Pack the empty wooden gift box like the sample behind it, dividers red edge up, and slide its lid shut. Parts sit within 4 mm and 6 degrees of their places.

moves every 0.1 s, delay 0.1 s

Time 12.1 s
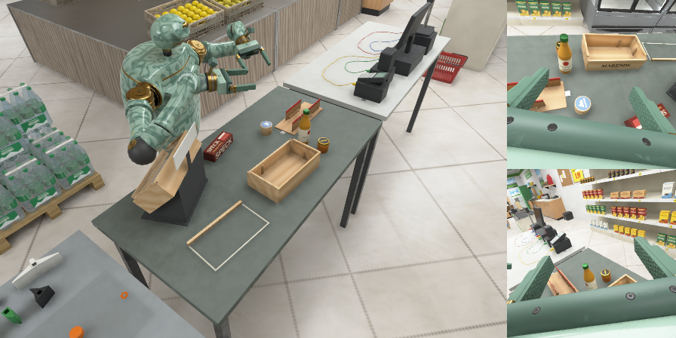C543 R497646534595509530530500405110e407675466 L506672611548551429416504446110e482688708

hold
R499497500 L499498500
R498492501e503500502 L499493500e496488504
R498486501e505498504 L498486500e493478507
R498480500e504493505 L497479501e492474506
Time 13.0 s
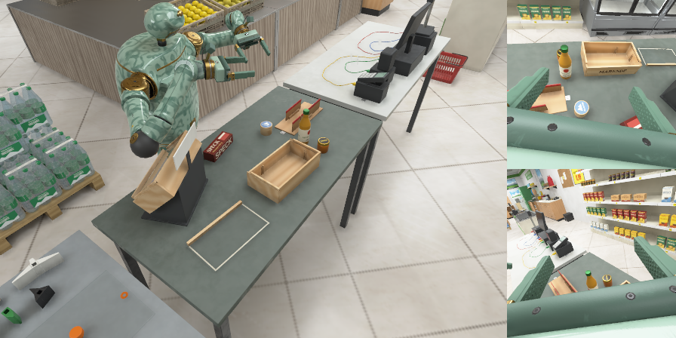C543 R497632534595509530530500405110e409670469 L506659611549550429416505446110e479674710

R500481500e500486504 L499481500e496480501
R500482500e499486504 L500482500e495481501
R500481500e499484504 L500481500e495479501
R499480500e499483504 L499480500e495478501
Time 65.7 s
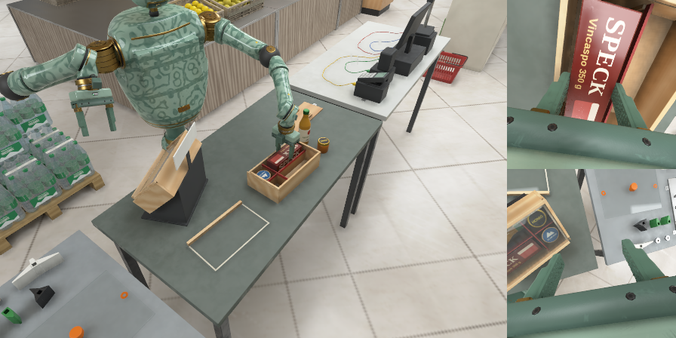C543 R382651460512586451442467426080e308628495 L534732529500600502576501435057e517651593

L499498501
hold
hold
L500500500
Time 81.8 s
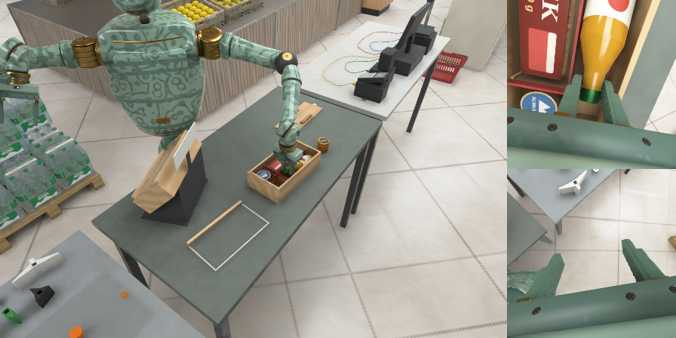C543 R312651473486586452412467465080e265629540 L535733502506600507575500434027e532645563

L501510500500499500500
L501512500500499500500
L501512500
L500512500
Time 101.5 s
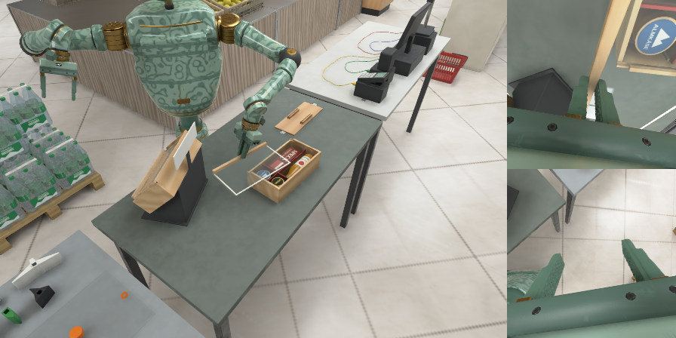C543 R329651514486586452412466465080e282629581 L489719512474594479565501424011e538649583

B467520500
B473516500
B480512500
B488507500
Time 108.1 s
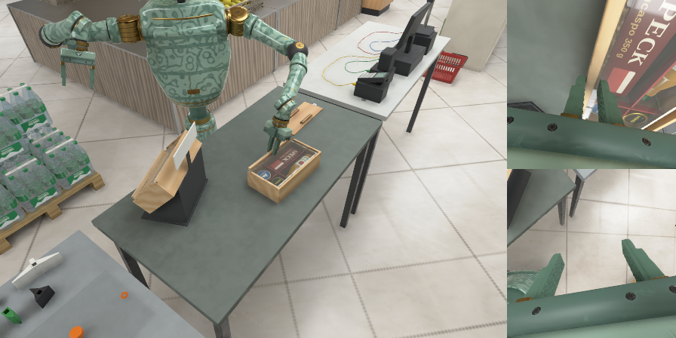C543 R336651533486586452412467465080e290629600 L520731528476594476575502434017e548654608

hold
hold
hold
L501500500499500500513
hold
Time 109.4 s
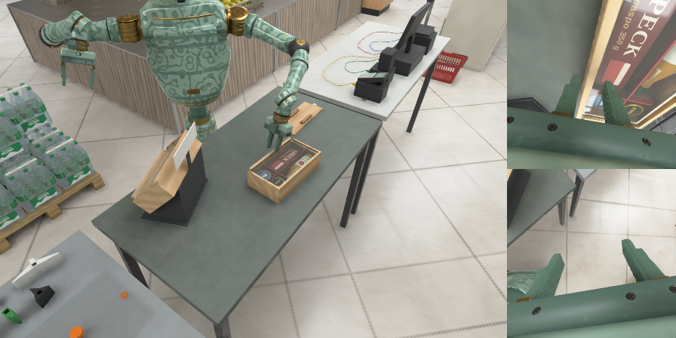C543 R336651532486586452412467465080e290629600 L520724529478594475576500434030e550650609

L493467529499499489540
L492467532498498487520
L492468532498498487500
L493469530499499488500
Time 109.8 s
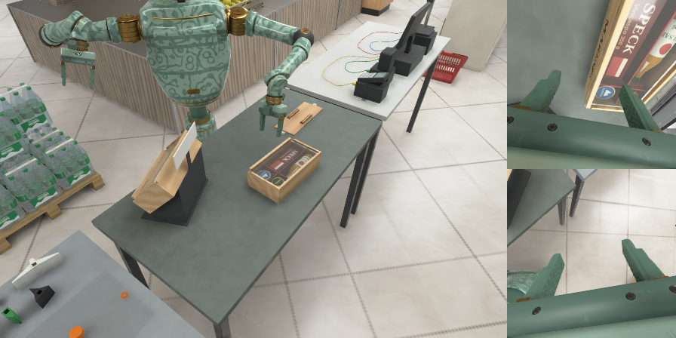C543 R336651533486586452412467465080e290629600 L518710540494596472576486437080e555642617

L495475524500499490500
L497484517500499493500
L498492510500499496500
hold
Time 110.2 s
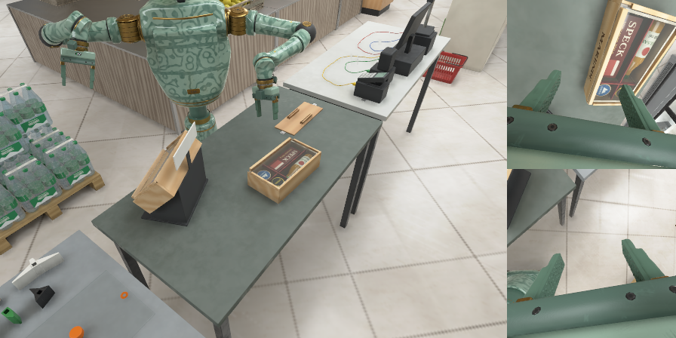C543 R336651533486586452412467465080e290629600 L515699550509595470574474438080e557638621

hold
hold
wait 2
L499499500
hold
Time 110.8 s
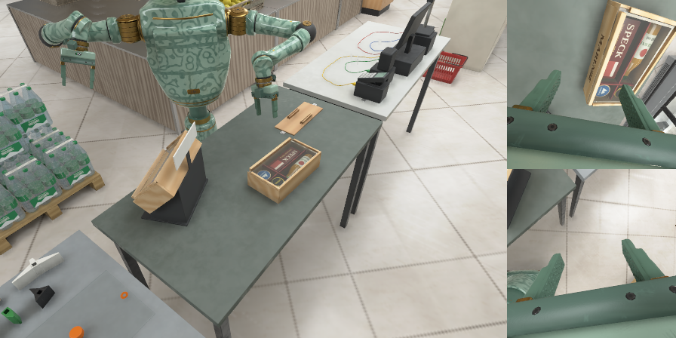C543 R336651533486586452412467465080e290629600 L515698551510595470574473439080e557637621

hold
hold
hold
hold
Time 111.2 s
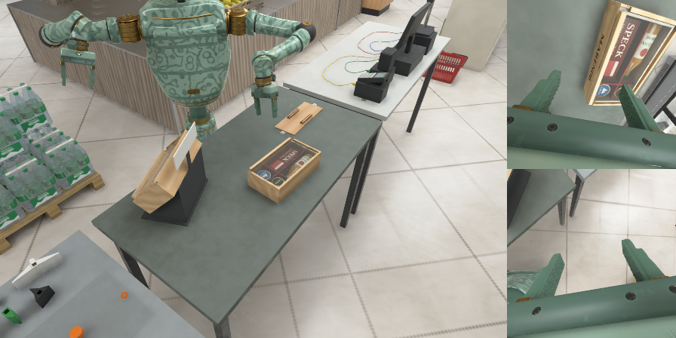C543 R336651533486586452412467465080e290629600 L515698551510595470574473439080e557637621

hold
hold
hold
hold
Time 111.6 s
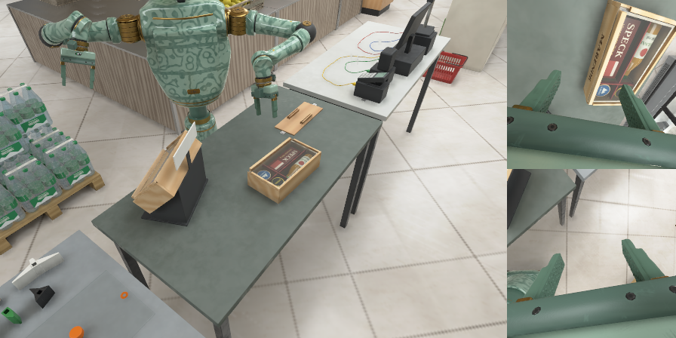C543 R336651533486586452412467465080e290629600 L515698551510595470574473439080e557637621

done
